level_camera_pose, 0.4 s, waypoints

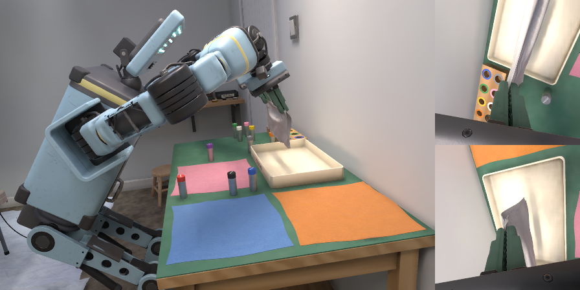R 168 169 899, 42 91 5, -90 42 -9, 2. L 151 170 1105, 42 91 4, -90 42 -9, 2. Base. Camera 1178, -3 27 96, 99 11 0
R542542475542591505410542491002 L538542526542591504410542491002 B500500500

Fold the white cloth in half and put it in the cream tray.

R558545474547588505412547491002 L554545525546588505412547491002
